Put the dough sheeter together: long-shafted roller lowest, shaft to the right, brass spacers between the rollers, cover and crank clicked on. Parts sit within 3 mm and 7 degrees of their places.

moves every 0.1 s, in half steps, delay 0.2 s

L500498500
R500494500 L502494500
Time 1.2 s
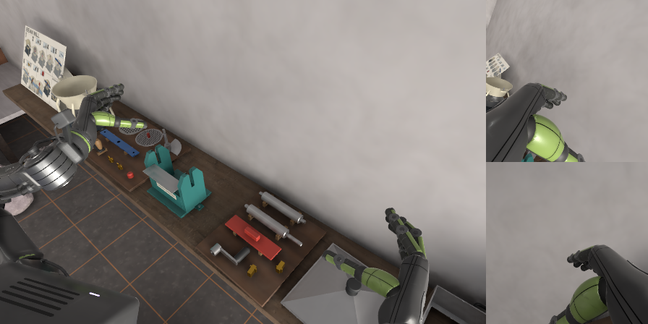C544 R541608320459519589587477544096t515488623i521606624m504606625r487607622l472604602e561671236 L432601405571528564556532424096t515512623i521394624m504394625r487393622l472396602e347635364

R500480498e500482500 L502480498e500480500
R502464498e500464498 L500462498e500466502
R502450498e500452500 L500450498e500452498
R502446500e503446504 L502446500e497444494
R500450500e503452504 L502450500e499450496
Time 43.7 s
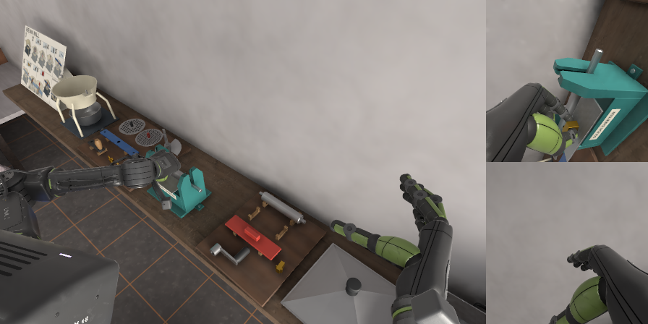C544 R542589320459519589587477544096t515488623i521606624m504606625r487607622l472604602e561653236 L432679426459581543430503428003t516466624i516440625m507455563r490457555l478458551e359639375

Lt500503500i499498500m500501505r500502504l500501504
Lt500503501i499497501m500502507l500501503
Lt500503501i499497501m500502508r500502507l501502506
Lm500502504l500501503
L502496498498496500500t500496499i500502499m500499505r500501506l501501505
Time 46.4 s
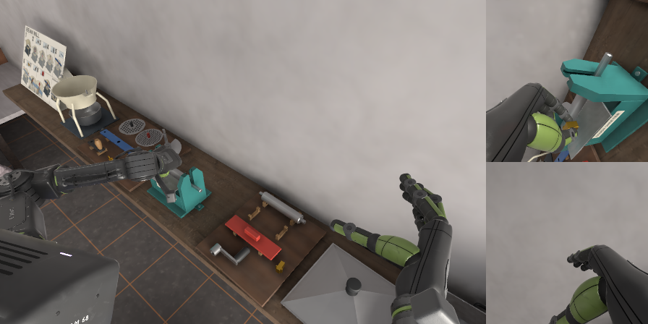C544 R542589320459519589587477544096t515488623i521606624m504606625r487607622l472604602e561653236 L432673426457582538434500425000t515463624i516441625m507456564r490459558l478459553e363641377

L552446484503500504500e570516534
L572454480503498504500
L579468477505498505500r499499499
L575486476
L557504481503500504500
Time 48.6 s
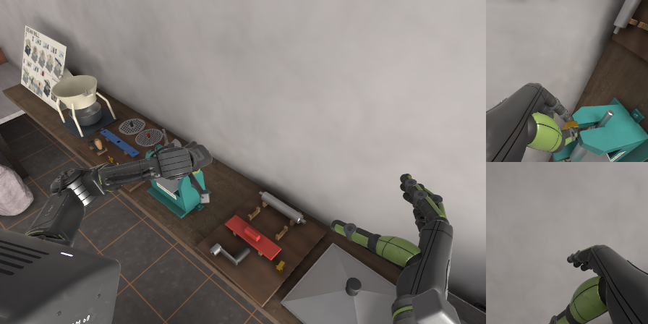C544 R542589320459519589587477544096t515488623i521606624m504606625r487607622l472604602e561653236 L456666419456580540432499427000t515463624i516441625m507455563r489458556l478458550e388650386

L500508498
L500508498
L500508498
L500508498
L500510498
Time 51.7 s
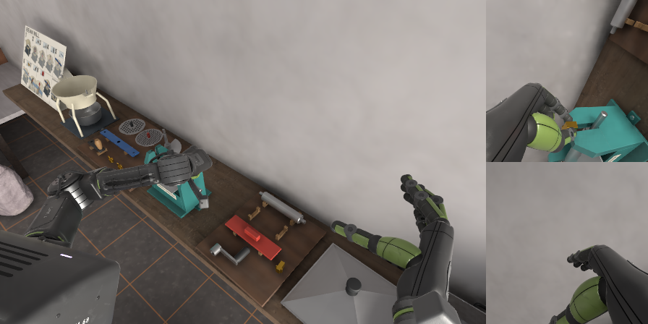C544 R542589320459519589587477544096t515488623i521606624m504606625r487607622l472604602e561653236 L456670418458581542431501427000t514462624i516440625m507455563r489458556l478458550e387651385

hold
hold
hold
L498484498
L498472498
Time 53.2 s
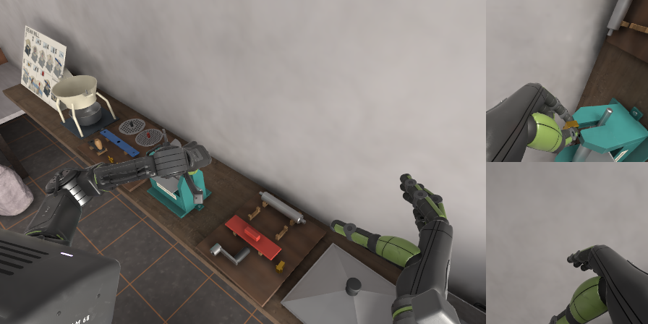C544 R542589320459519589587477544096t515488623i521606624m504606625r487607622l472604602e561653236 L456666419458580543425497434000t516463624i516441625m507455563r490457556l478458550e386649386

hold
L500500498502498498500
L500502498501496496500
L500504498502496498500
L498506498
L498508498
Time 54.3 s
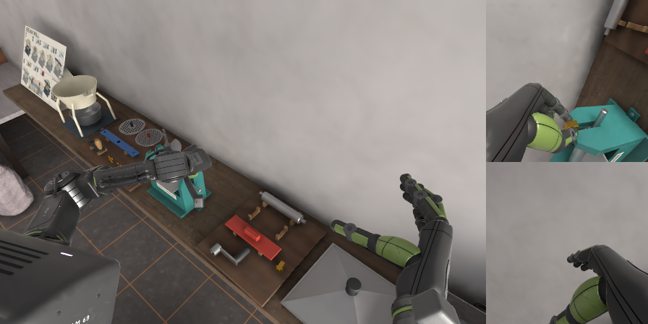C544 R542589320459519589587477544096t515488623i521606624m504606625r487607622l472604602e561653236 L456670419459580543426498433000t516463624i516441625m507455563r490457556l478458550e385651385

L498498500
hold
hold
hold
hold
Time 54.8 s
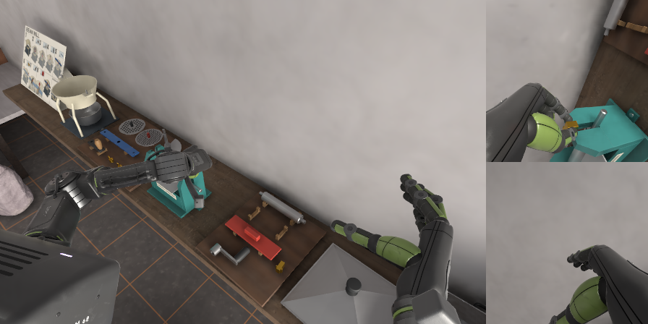C544 R542589320459519589587477544096t515488623i521606624m504606625r487607622l472604602e561653236 L456670419459580543426498433000t515462624i516441625m507455563r490457556l478458550e385651385

hold
L498484498
L498472498
L500476498
L500490498
hold
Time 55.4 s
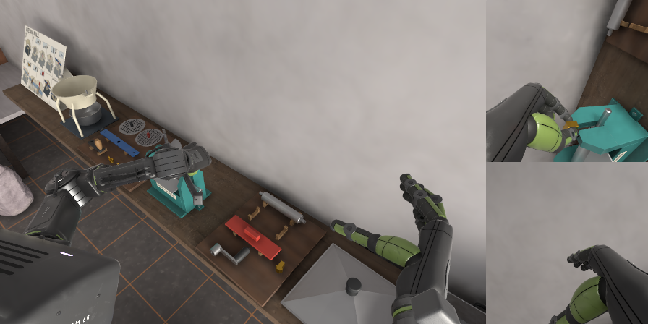C544 R542589320459519589587477544096t515488623i521606624m504606625r487607622l472604602e561653236 L456666419459580543426498433000t515463624i516441625m507455563r490457556l478458550e386650385

hold
L500498498504496497500
L500500498507492493500
L500500498505494495500
hold
hold
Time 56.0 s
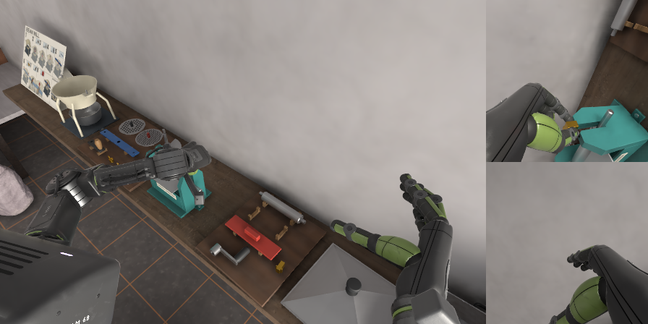C544 R542589320459519589587477544096t515488623i521606624m504606625r487607622l472604602e561653236 L456667419460580544429502430000t515463624i516441625m507455563r490457556l478458550e386650385

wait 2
L498500498
L497504496
L499508496
L500508498
L500508498
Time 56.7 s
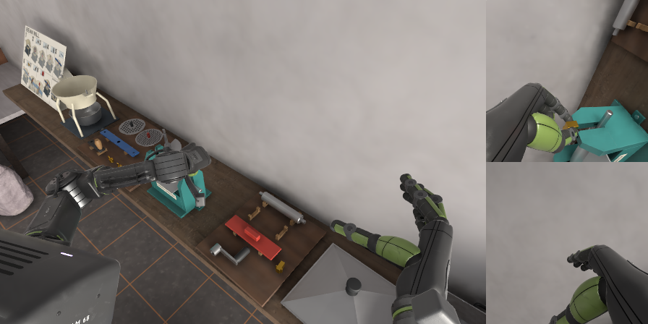C544 R542589320459519589587477544096t515488623i521606624m504606625r487607622l472604602e561653236 L456668419459580544429503430000t515463624i516441625m507455563r490457556l478458550e386651385

L498508498
L498510498
L498508498
L500498498t501489496i502514495
L498496500
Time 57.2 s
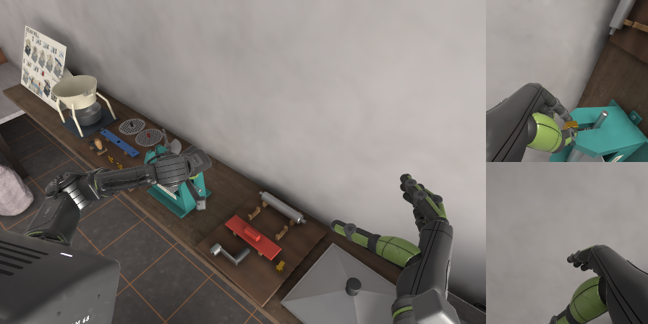C544 R542589320459519589587477544096t515488623i521606624m504606625r487607622l472604602e561653236 L456670418460580544429503430000t514462624i516440625m507455563r490457556l478458550e385652385

hold
hold
hold
hold
L498484498
L498472498
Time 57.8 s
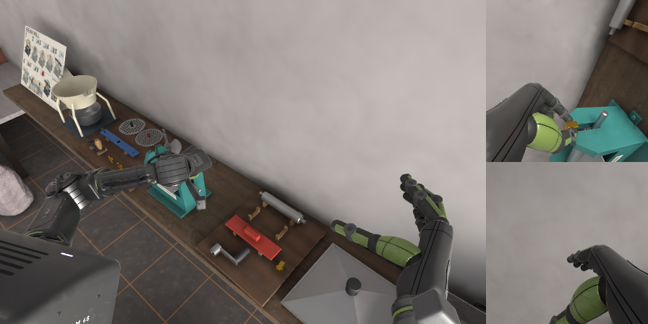C544 R542589320459519589587477544096t515488623i521606624m504606625r487607622l472604602e561653236 L456670419459580544429502430000t515463624i516441625m507455563r490457556l478458550e385652385

L500478498
hold
hold
Lt502488496
hold
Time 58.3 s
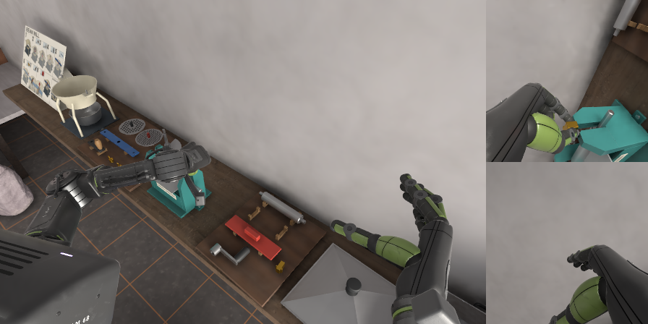C544 R542589320459519589587477544096t515488623i521606624m504606625r487607622l472604602e561653236 L456666419459580544429502430000t515463624i516441625m507455563r490457556l478458550e386651385

L500498498502496498500
L500500500504492497500
L500504498
L500506498
L500506498
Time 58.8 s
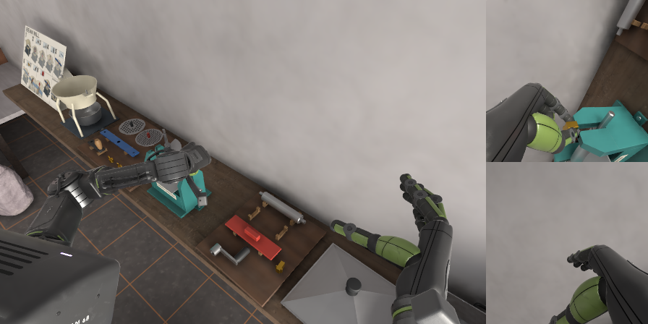C544 R542589320459519589587477544096t515488623i521606624m504606625r487607622l472604602e561653236 L456667419459580544431504427000t515463624i516441625m507455563r490457556l478458550e387651385

L500508498
L500506498500494498500
L502504498502490498500
L502504498502492500500
L500508498
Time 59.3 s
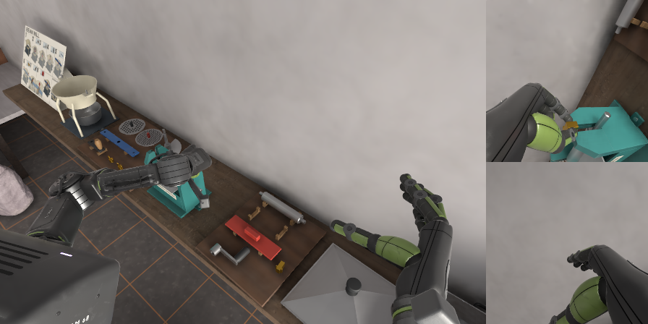C544 R542589320459519589587477544096t515488623i521606624m504606625r487607622l472604602e561653236 L456669419458580542434505425000t515463624i516441625m507455563r490457556l478458550e388653385

L500510498
L500508498
L500508498
L500508498
L498508498t503488496
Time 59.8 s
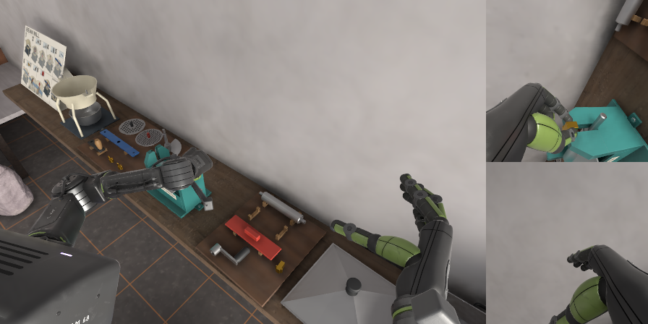C544 R542589320459519589587477544096t515488623i521606624m504606625r487607622l472604602e561653236 L456672419457580542435505424000t514463624i516441625m507455563r490457556l478458550e388654385

L498508498
L500510498
L500508498
L500508498
L500508498
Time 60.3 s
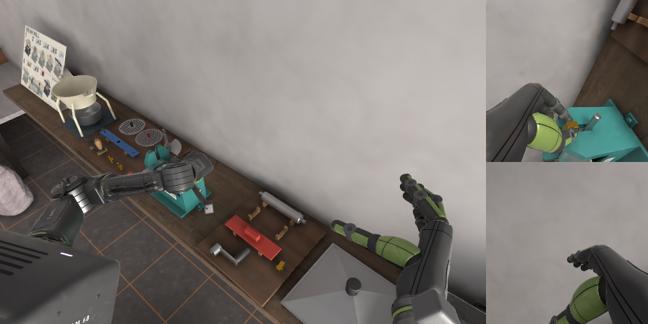C544 R542589320459519589587477544096t515488623i521606624m504606625r487607622l472604602e561653236 L456675419457580542435505424000t515463624i516441625m507455563r490457556l478458550e387655384

L500508498
L500508498
L499508496
L499510496
L500508498
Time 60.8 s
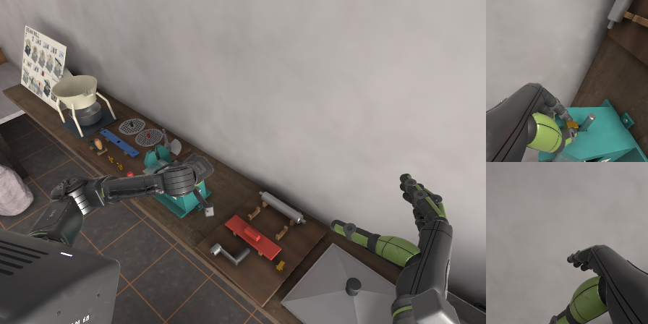C544 R542589320459519589587477544096t515488623i521606624m504606625r487607622l472604602e561653236 L456678419457580542435505424000t515463624i516441625m507455563r490457556l478458550e387656384

L500508498
hold
hold
L500498498t504488496
hold
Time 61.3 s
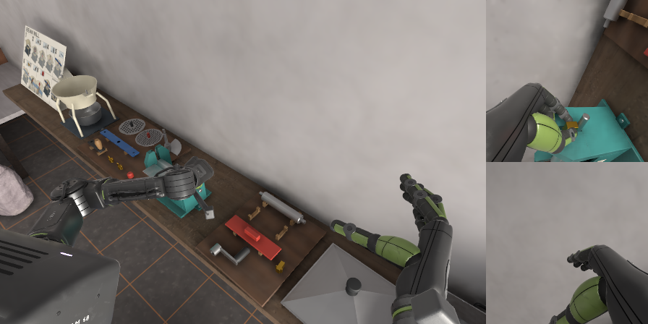C544 R542589320459519589587477544096t515488623i521606624m504606625r487607622l472604602e561653236 L456680419457580542435505424000t515463624i516441625m507455563r490457556l478458550e386657383

Lt503491498i501510497
Lt501497499i501503499
Lt500501500i500499500
Lt500503500i500497500
Lt500504500i499495500
hold
Lt500504500i499498500m500500502r500501502l500501501
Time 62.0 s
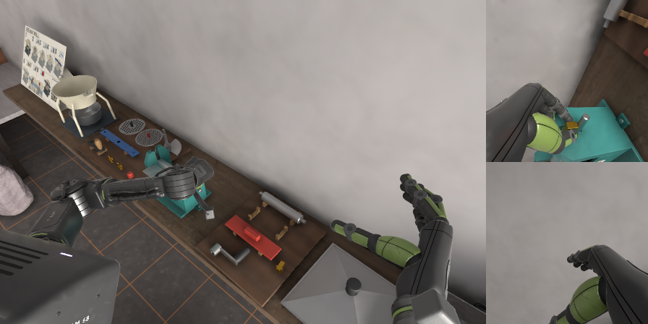C544 R542589320459519589587477544096t515488623i521606624m504606625r487607622l472604602e561653236 L456680419457580542435505424004t515466624i516439625m507455563r490457556l478458550e387657383

Lm500502506r500500504l501502505
Lm499501504r500502506l500501504
Lm499501507r500501503l501502506
L501494496498500500500r500503504
L511480486496502501500m500500505r500502503l501501504
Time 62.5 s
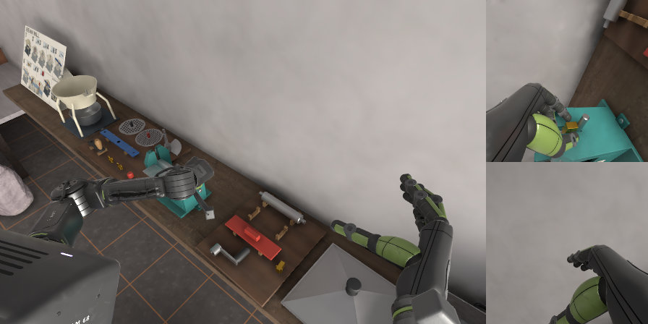C544 R542589320459519589587477544096t515488623i521606624m504606625r487607622l472604602e561653236 L456680419457580542435505424009t514470624i515436625m507456567r490458561l478460555e387657383

L526468475496506501500r500501503
L536472465490516502500m500500502r500500502
L539482460482524503500m500500502
L541492460478528504500r500499501
L543498461478530502500t501503500i500498500
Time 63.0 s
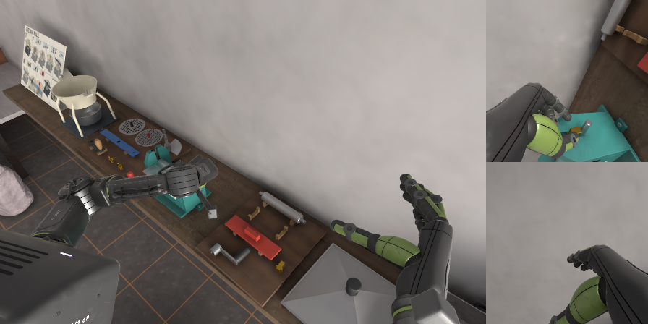C544 R542589320459519589587477544096t515488623i521606624m504606625r487607622l472604602e561653236 L463675413459582541429500429009t514470624i515436625m506457573r490460565l479461559e393656385

L543502461478530502500e527494505
L543504461478528504500e529498505
L543506461478528504500t500501500
L545508461478530502500
L543508461478530502500
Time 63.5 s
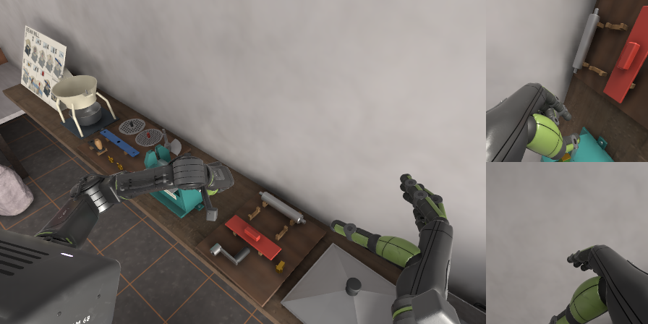C544 R542589320459519589587477544096t515488623i521606624m504606625r487607622l472604602e561653236 L475676402466588533413485453012t515473624i515434625m506456574r490460566l479461559e402656386

L543508461478530502500
L542508462480528504500
L544510463480528504500
L544510463478530502500
L543510461478530502500
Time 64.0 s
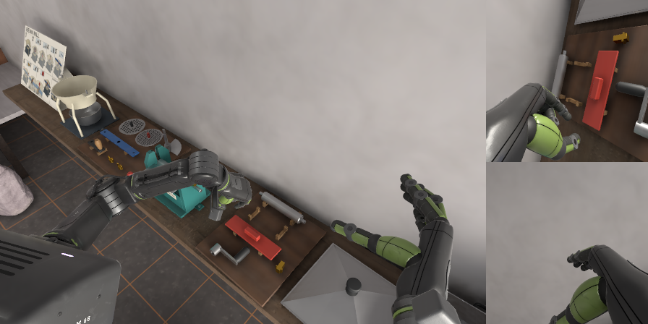C544 R542589320459519589587477544096t515488623i521606624m504606625r487607622l472604602e561653236 L488679392471593523405475482013t515473624i515434625m506456574r490460566l479461559e412658385

L543508461478528502500
L544510463478528504500
L544510463478530504500
L545510461478530504500
L544510463478528502500
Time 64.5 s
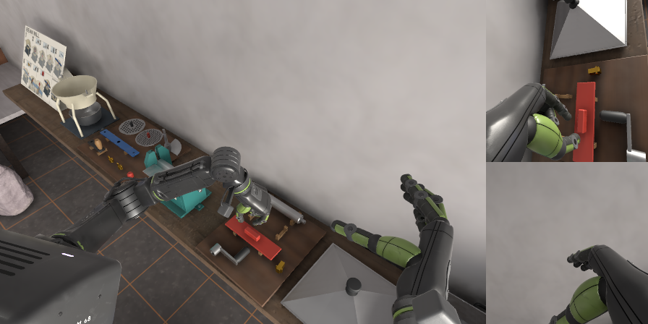C544 R542589320459519589587477544096t515488623i521606624m504606625r487607622l472604602e561653236 L500682382473595511405471513013t515473624i515434625m506456574r490460566l479461559e424659382

L544510463478528502500
L542512463480530502500
L542514463480530502500
L540518466480528504500
L537520469480524504500e550486476
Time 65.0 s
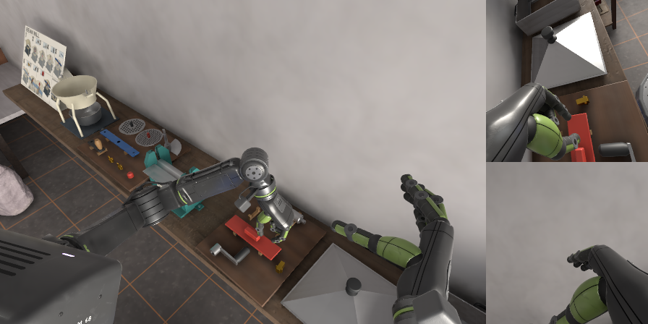C544 R542589320459519589587477544096t515488623i521606624m504606625r487607622l472604602e561653236 L513686371471596500414474544013t515473624i515434625m506456574r490460566l479461559e439659377

L528528476486518503500e536484485
L515534485492512500500e522494490
L505522493496506499500
L500506498
hold
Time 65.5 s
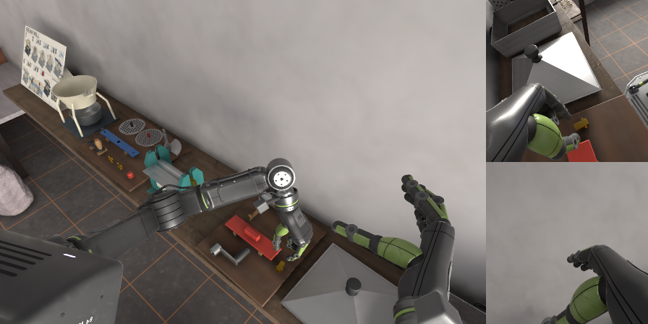C544 R542589320459519589587477544096t515488623i521606624m504606625r487607622l472604602e561652236 L520693365468594492424479562013t515473624i515434625m506456574r490460566l479461559e447657373

hold
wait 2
L496498501
L494498501
hold
hold
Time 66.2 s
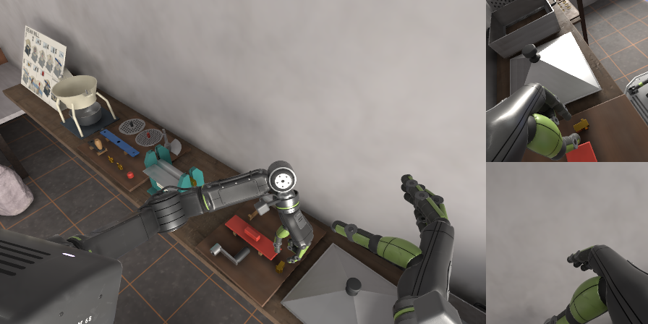C544 R542589320459519589587477544096t515488623i521606624m504606625r487607622l472604602e561653236 L520694365468595492424480562013t515473624i515434625m506456574r490460566l479461559e447657373

L498498500
hold
L498506498
L498520498
L498530498
L498532498
L498528498t500497499i500503499
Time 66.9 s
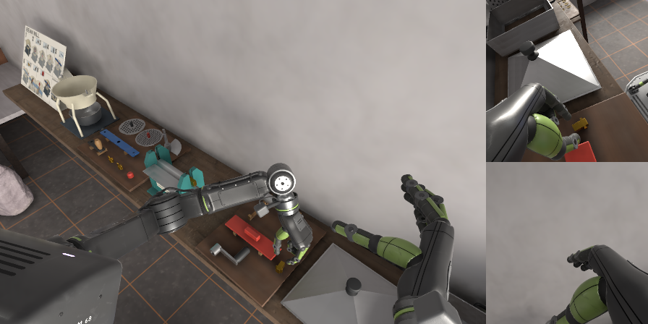C544 R542589320459519589587477544096t515488623i521606624m504606625r487607622l472604602e561653236 L520698365468595492424480562013t515473624i515434625m506456574r490460566l479461559e447658372

L498524498t500492498i501507498m500500498r500500499l500500499
L498514500t500497500i500502500m500500499r500500501l500500501
L496506501t500495499i500504499m500500498r500500499l500500499
Lt501492498i501507498m500500497r500500497l501500497
Lt500499501i500502501m500500501r500500501l501500500
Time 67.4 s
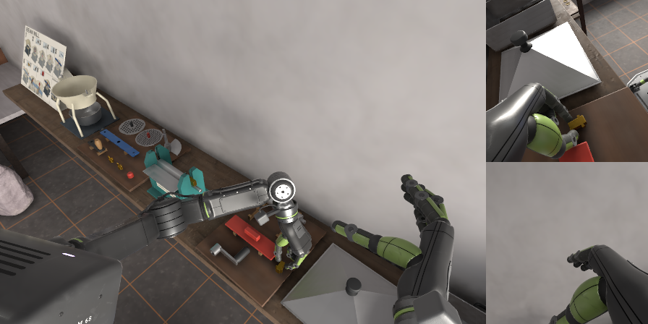C544 R542589320459519589587477544096t515488623i521606624m504606625r487607622l472604602e561653236 L520703365468594492424480562006t515468624i516438625m506456573r490460566l478461559e447661371

Lt499505501i499495501
Lt500501500i500499500r500500502
Lt500491498i501508498m500500498r500500497l500499498
Lt501486497i502513497m500500497r500500497l500500497
Lt500502501i499497501m500500501r500500501l500500501
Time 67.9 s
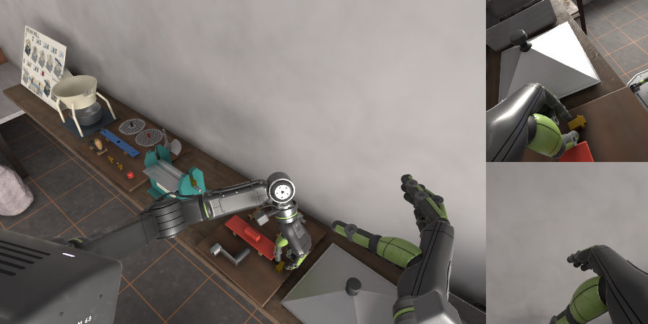C544 R542589320459519589587477544096t515488623i521606624m504606625r487607622l472604602e561653236 L520703365468594492424480562003t515466623i516440624m507456573r490460565l479461559e447661371

L498498498t501500500i500500499m500500502r500500502l500500502
Lt501495498i501505498m500500499r500499499l500499500
L498498498498500500500t501490497i502510497m500500497r500500497l501500497
Lr500500497l501500497
Lt500490497m500500497r500500497l501500498
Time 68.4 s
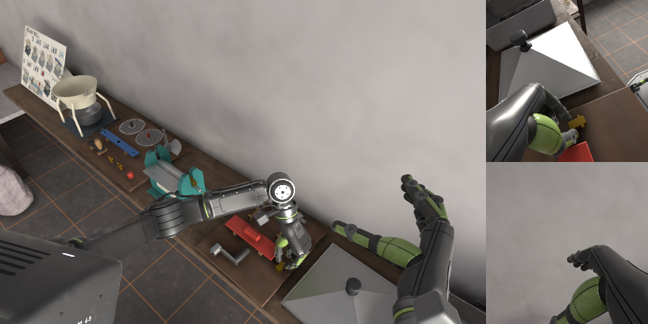C544 R542589320459519589587477544096t515488623i521606624m504606625r487607622l472604602e561653236 L520703364468594492424480562001t516465623i516441624m507456572r490459564l479460557e447661371

Li501509497m500500497r500500497l500500498
Lt501490497m500500497l500500498
L498496500i501510497m500500497r500500497l500500498
L498482500
L496464501m500500497r500499497l500499498
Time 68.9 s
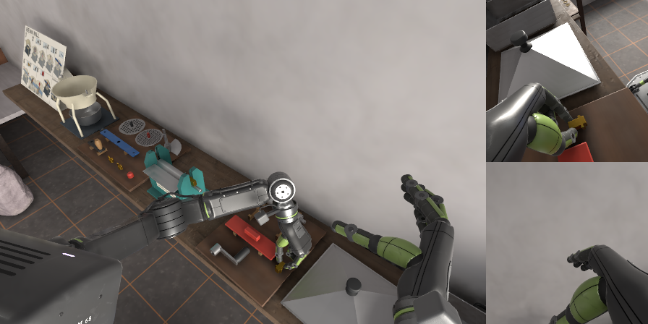C544 R542589320459519589587477544096t515488623i521606624m504606625r487607622l472604602e561653236 L520703364468594491424480562000t515464623i516441625m507456567r490460560l479460554e447661371

L489448506500496500500
L482440514500492500500
L465436529500484500500i502511496m500499498r500499499l500499499
L447436545500474500500
L434442558498470500500
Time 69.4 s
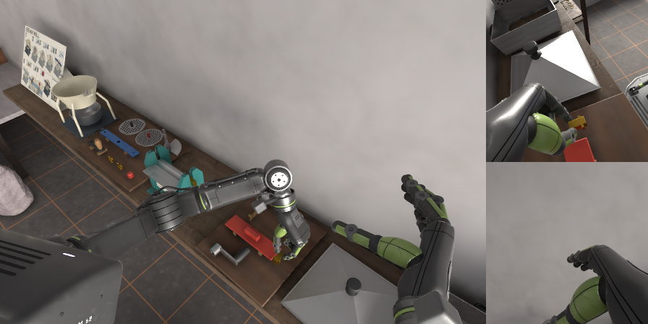C544 R542589320459519589587477544096t515488623i521606624m504606625r487607622l472604602e561653236 L517690368469594489420480557000t515464623i516441625m507456564r490459557l478459552e443657375

L427450563498468500500r499499499
L421458566498468500500
L419460568498468500500
L421462568498468500500e421482525
L419462568498468500500
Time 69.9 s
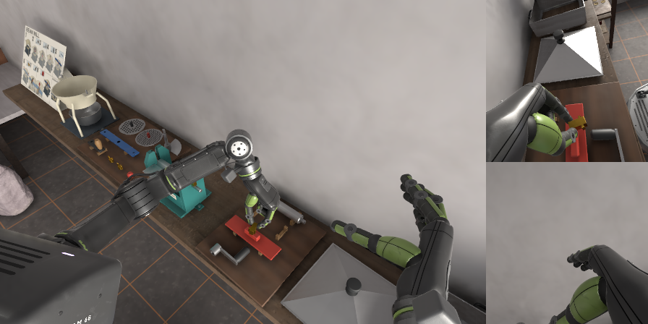C544 R542589320459519589587477544096t515488623i521606624m504606625r487607622l472604602e561653236 L498678384474594480407481531000t515464623i516442625m507455563r490458556l478458551e423656384

L421462568498468500500
L421462568498468500500
L421466568498468500500
L419468568498468500500
L417472569498468500500
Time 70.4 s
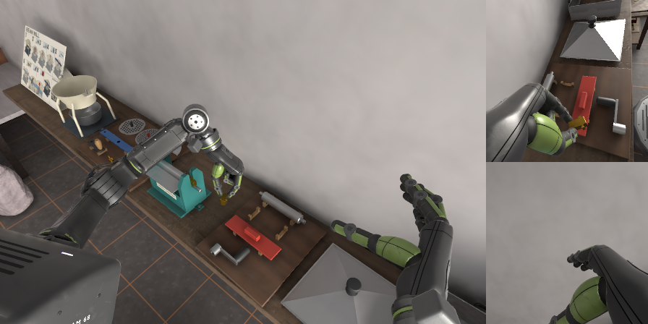C544 R542589320459519589587477544096t515488623i521606624m504606625r487607622l472604602e561653236 L477668402482594471402481502000t515464623i516442625m507455563r490458556l478458551e403651388

L417476569498468500500
L418478571500468500500
L420480570500468500500
L418484571500468500500
L417486569498470500500
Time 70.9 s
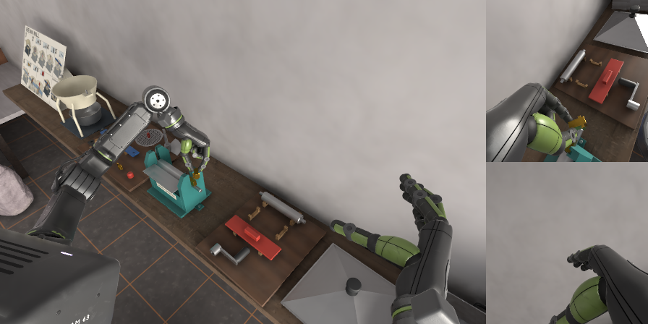C544 R541589320459519589587477544096t515488623i521606624m504606625r487607622l472604602e561653236 L455662421492593466406482473000t515464623i516442625m507455563r490458556l478458551e388646387

L417486569498468502500
L417486569500468502500
L417488569500468500500
L419488568500468500500
L425494565500470500500
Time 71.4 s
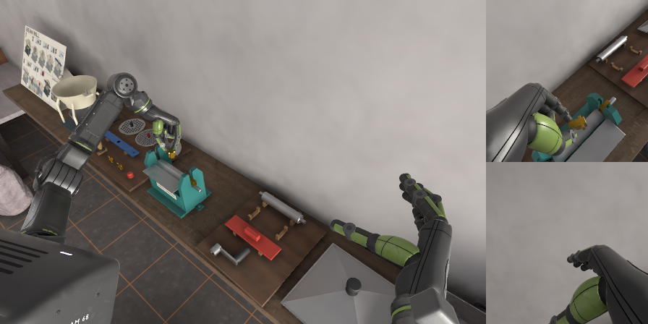C544 R541589320459519589587477544096t515488623i521606624m504606625r487607622l472604602e561653236 L433659440502593463418481447000t515464623i516442625m507455563r490458556l478458551e381640386

L433502556500474500500
L451518540500482502500
L470530524500488502500
L488524510
hold
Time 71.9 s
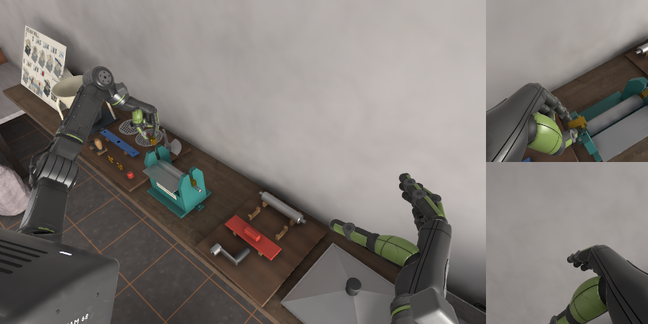C544 R541589320459519589587477544096t515488623i521606624m504606625r487607622l472604602e561653236 L418663453510592463430480431000t515464623i516442625m507455563r490458556l478458551e381637387

hold
hold
Lt502491497r500499500
L501496496
L503496493
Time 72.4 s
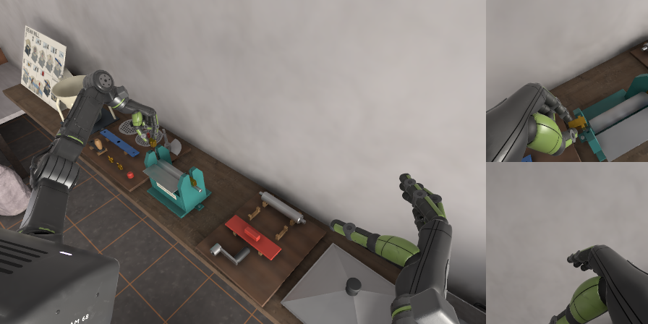C544 R541589320459519589587477544096t515488623i521606624m504606625r487607622l472604602e561653236 L417664454510593464431480431000t515464623i516442625m507455563r490458556l478458551e381637387

hold
hold
hold
L497500494505496495500e471504489
L494504491513490491500
L492504489514488489500
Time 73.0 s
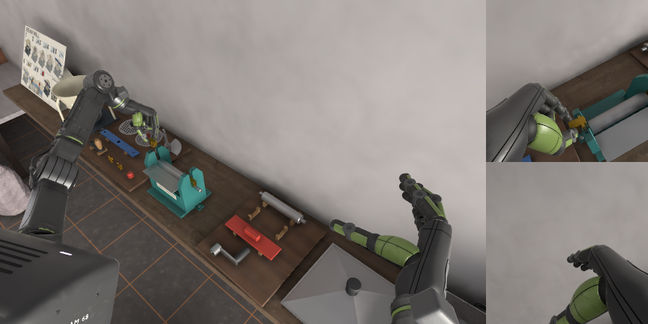C544 R541589320459519589587477544096t515488623i521606624m504606625r487607622l472604602e561653236 L418664454510593464431481430001t516464623i516442625m507455563r490457556l478458551e378638386

L496502489512488490500
L498500492
L501498496504498497500
hold
hold
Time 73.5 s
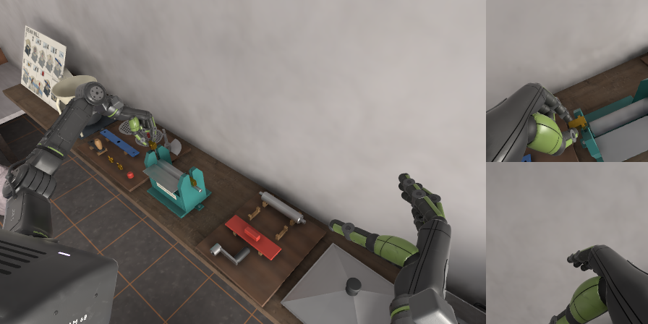C544 R541589320459519589587477544096t515488623i521606624m504606625r487607622l472604602e561653236 L417666453519595474436492423001t516464623i516442625m507455563r490457556l478458551e367640380

hold
L499498496502498502500
L500500498
L500502498
L500506498
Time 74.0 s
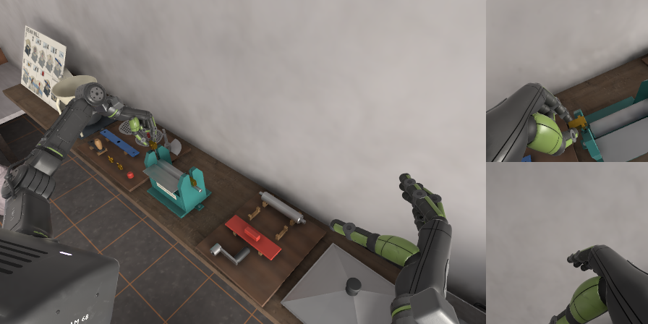C544 R541589320459519589587477544096t515488623i521606624m504606625r487607622l472604602e561653236 L417666453519595476437493423001t516464623i516442625m507455563r490457556l478458551e366640380

L499506496
L499504496
L500502498
L500504498
L501506496
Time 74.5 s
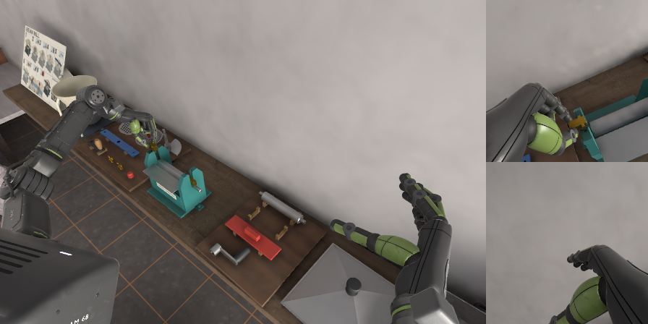C544 R541589320459519589587477544096t515488623i521606624m504606625r487607622l472604602e561653236 L417668453519595476437493423001t516464623i516442625m507455563r490457556l478458551e366641379

L501506496
L500506498
L500508498
L500508498
L499508496
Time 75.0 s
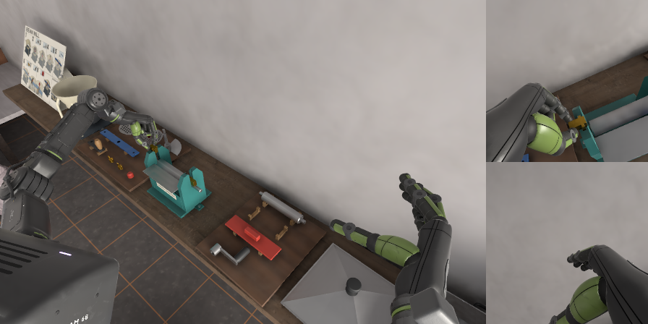C544 R541589320459519589587477544096t515488623i521606624m504606625r487607622l472604602e561653236 L417670453519595476437493423001t516464623i516442625m507455563r490457556l478458551e365641379

L501508496
L502506498
L500506498
L500508498
L499508496
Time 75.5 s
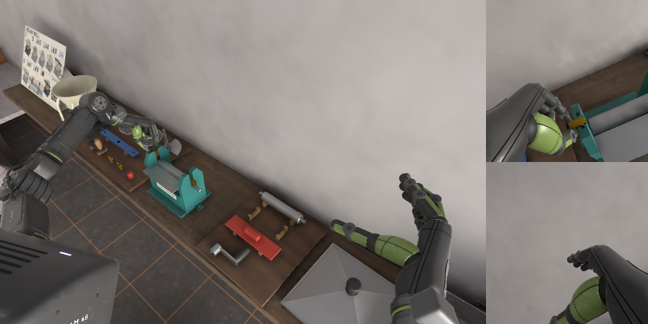C544 R541589320459519589587477544096t515488623i521606624m504606625r487607622l472604602e561653236 L417673453519595476437493423001t516464623i516442625m507455563r490457556l478458551e365642379

L501508496
L500506498
L500506498
L502508498
L501508496
